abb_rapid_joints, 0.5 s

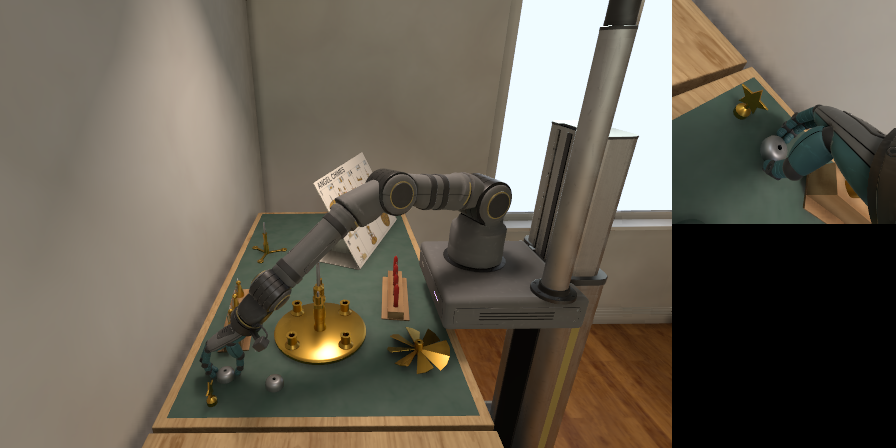R joints -23 70 8 55 -50 29 63, 639 258 816, 0 0 -100, 100 0 0, 36, tips 13 15 104, 20 64 105, 5 63 105. Torso joints 574. Base. Camera 398 870 1414, 1 -92 -40, -100 -1 -1
MoveAbsJ [-23.4,70.2,7.9,54.7,-49.7,28.6,62.6], vmax, fine, tool0;
g_MoveTo 36.3;
Set_thumb [13.2,14.6,104.0];
Set_index [19.5,63.8,104.9];
Set_middle [5.4,63.3,104.9];
Set_torso [573.5];
Set_base [0.0,0.0,0.0];

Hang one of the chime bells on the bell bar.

MoveAbsJ [-23.5,70.7,7.6,54.5,-49.9,28.2,63.1], vmax, fine, tool0;
g_MoveTo 18.4;
Set_thumb [13.1,21.9,103.1];
Set_index [19.7,60.3,105.0];
Set_middle [5.4,59.6,104.1];
Set_base [0.0,0.1,0.0];
